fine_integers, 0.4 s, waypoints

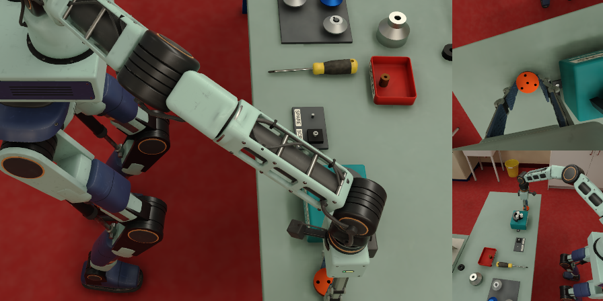R 534 -428 788, -1 0 -100, -2 100 0, 53. Base. Camera 337 -857 1891, 1 54 -84, 100 0 1
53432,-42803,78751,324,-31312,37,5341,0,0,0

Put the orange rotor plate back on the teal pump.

53568,-41910,88032,300,-31326,30,4393,-5,2,0
